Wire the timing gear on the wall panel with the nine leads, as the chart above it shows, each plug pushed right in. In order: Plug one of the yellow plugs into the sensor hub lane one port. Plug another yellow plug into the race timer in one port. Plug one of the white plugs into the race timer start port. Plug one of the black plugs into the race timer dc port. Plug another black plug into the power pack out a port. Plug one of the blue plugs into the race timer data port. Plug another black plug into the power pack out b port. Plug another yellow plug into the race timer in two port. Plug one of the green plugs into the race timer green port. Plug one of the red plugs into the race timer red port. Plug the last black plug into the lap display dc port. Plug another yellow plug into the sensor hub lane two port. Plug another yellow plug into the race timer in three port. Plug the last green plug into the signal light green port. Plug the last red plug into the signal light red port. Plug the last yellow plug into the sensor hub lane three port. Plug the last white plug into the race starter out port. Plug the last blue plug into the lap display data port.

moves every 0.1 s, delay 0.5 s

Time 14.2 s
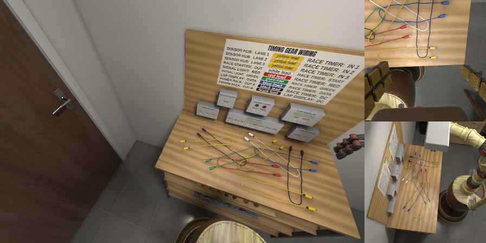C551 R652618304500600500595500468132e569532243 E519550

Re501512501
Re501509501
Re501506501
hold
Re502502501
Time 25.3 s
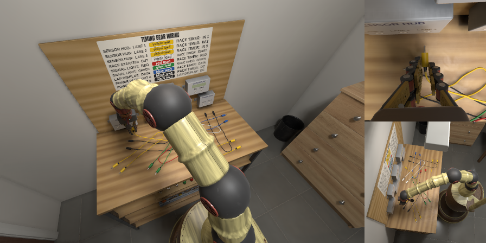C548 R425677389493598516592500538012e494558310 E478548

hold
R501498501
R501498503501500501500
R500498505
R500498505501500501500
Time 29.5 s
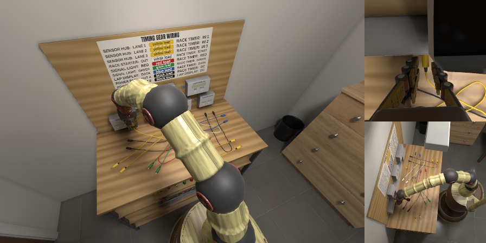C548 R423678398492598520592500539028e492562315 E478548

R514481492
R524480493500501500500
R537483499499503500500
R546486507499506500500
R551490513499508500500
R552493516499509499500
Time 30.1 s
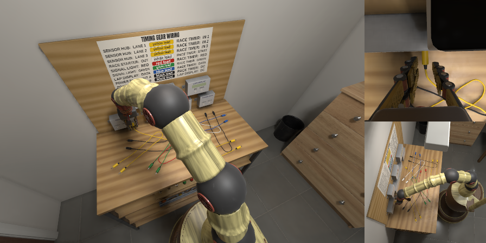C548 R424676397492598520592500539028e493560313 E478548

R552496517499509499500
R551497519499510499500
R551498519500510499500
R551499519500510499500
R552500519500510499500
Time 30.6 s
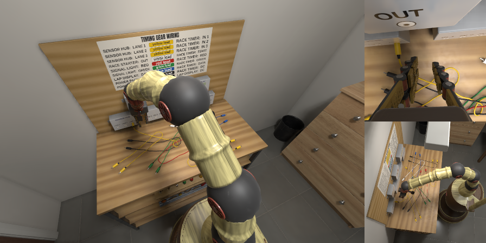C548 R443668399492598520595501532028e504552310 E478548

R552501519499510499500
R551502518499511500500
R551502518500511500500
R551503518500511499500
R551504518500511499500
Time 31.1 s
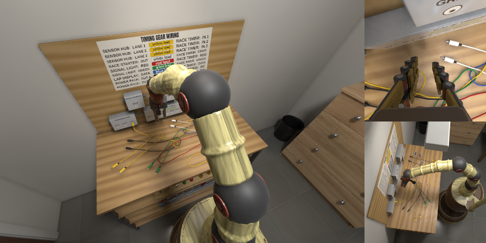C548 R469668409497598520599501515028e514550312 E478548

R550506518500511499500
R547508519500511500500
R538510519500510500500
R527511518500507499500
R513511513500504499500
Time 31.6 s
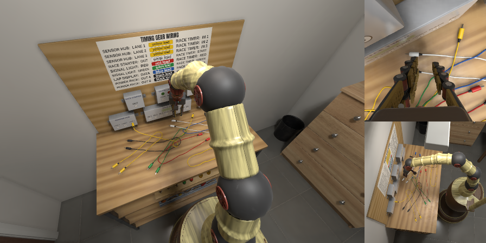C548 R496670419500598518600501495028e523552317 E478548

R503509509
R499504505
hold
hold
R500498498
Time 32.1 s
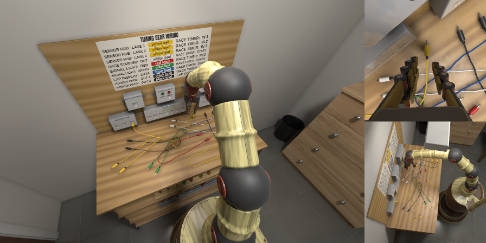C548 R517675429503599517597501477028e529556326 E478548

hold
hold
hold
R499498499
hold
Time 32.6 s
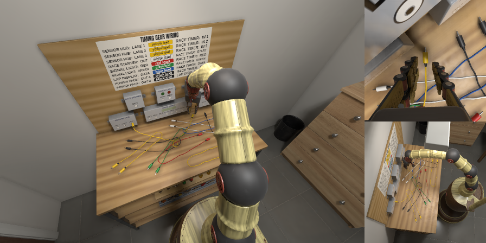C548 R518678432504598517597500476028e530559329 E478548

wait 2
R500505498500500500494
R500512498500501500500
R500519498
R500519499
R500517498
R500513499
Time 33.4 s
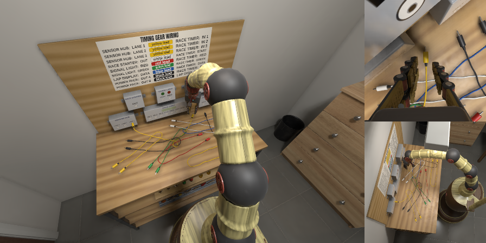C548 R518678432504598517597500476028e529559329 E478548

R501509499
R501505499
R500502499
R500501499
R500500499
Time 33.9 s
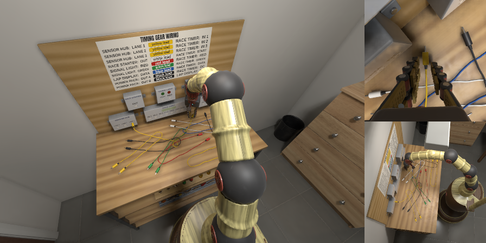C548 R518687431504598517597500475022e529562332 E478548

R500500499500500500477
hold
hold
hold
hold
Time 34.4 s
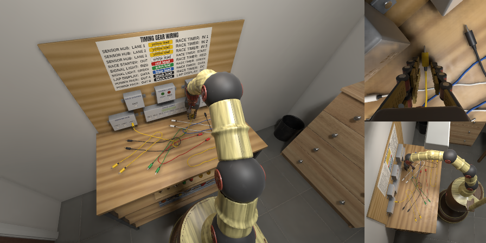C548 R518690432504598517597500475022e529564333 E478548

hold
hold
hold
hold
hold
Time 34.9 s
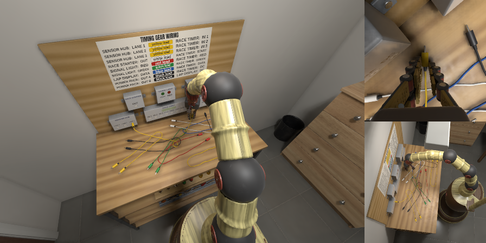C548 R518691432504598517597501475013e529564333 E478548

hold
hold
R501492497
R501484495
R499473492500499500500
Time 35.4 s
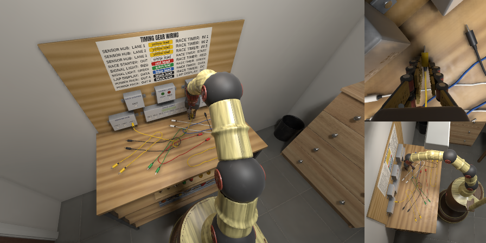C548 R518691432504598517597501475012e529564333 E478548

R494467487500497500500
R482463483500493500500
R470464479499489500500
R460469478499486500500
R454476477499484500500
R452483474500484500500
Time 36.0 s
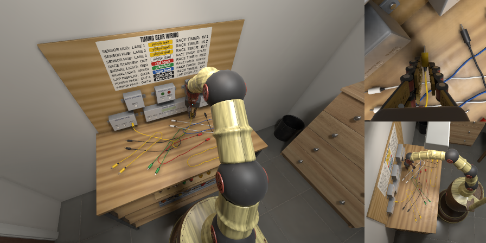C548 R517684429504598517597500476012e529560329 E478548

R452487472500485500500
R452491471499485501500
R451494471499485501500
R451498473499485501500
R450501475499485501500
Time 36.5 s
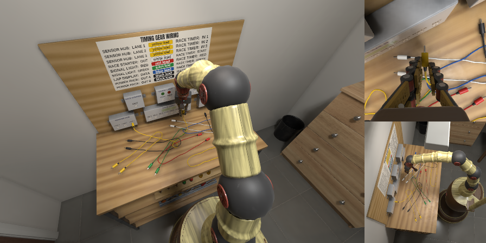C548 R499668418500598518600500499012e525551317 E478548

R450507480499486501500
R452513487500488501500
R462519498500493501500
R474522507
R486519511
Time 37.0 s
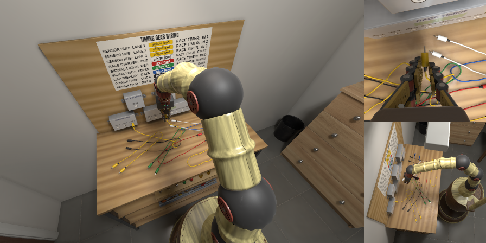C548 R473665404496598517597499526012e518548309 E478548

R494512509
R499504505
R501500501
hold
hold
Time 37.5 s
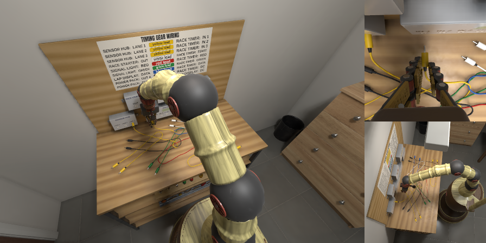C548 R453675401494599515592500539012e508553313 E478548

hold
hold
hold
R502498500
hold
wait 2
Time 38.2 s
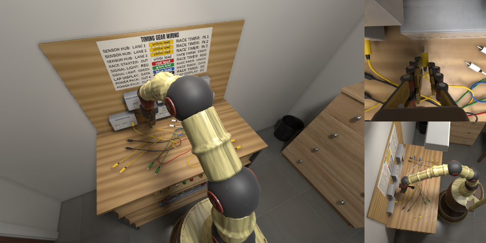C548 R452677403493599516592500539012e506556315 E478548

R501498500500499500500
R500498503
R500499505
R499499505499500500500
R499498504
R499497504
R500498504501500500500
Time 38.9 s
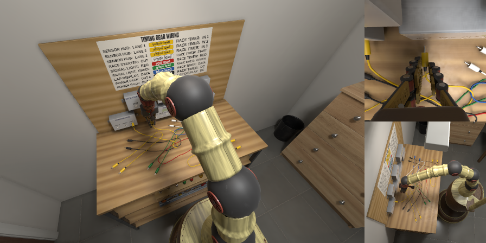C548 R452677403493599516592500540012e506556316 E478548

R499498505
R499498505
R499498504
hold
hold
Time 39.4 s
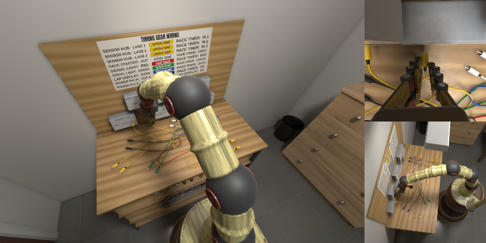C548 R451677406493599515592500540012e505558318 E478548

hold
R500498500
R499497502501500501500
R499497504501501501500
R498496506502501501500
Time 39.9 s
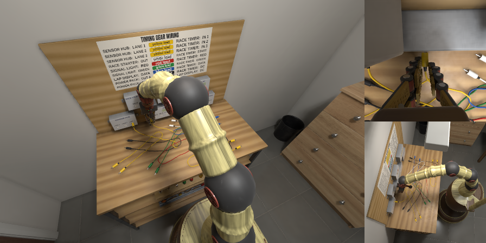C548 R450678408494599515592500540012e504559319 E478548

R498496507
R497496508
R497496509
hold
hold
R500497502501500501500
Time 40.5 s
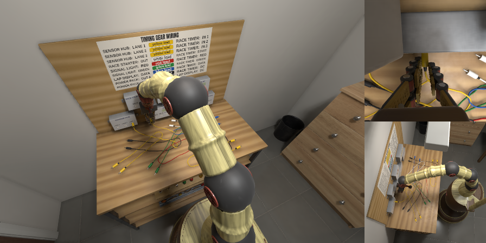C548 R450678409494599515592500539012e504559320 E478548

R501498500500500500516
hold
hold
hold
hold
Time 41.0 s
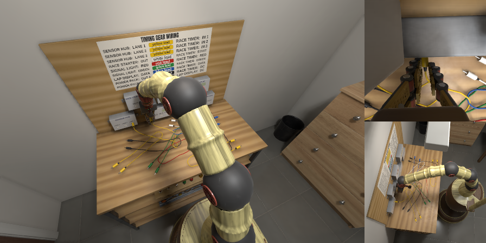C548 R450678410494599515592500539012e503560321 E478548

R502497498
hold
R501498499
hold
hold
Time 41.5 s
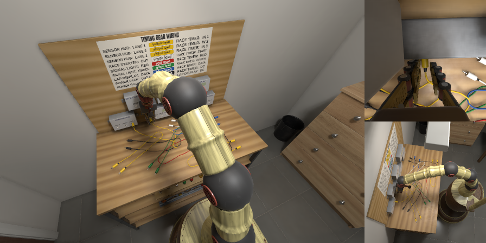C548 R450678410494599515592500539023e503560320 E478548

hold
hold
R503493496
R506486492
R512478488500498500500
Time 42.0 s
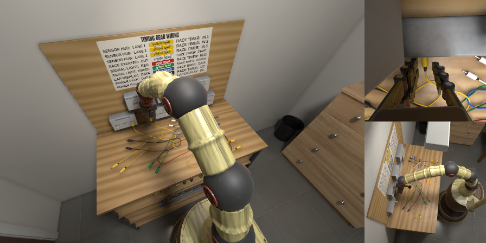C548 R450678410494599515592500539028e504559320 E478548

R520476485500494500500
R531478489500484500500
R540484495500475500500
R544492503500468500500
R542498507500466500500
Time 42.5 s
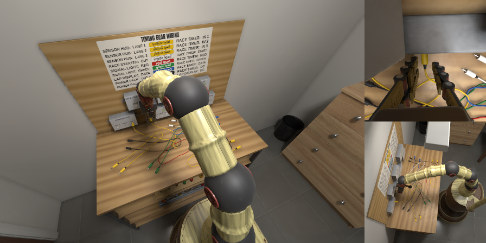C548 R451675408494599515592500539028e505558318 E478548

R539502510500465500500
R536506510500465500500
R530510509500469500500
R523513508500475500500
R514514505500485499500
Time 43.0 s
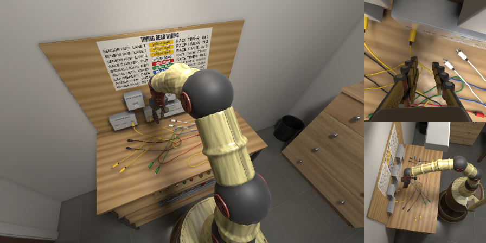C548 R467666405489599513574499568028e516550312 E478548

R507513502500494499500
R502506500
R501501499501500500500
hold
hold
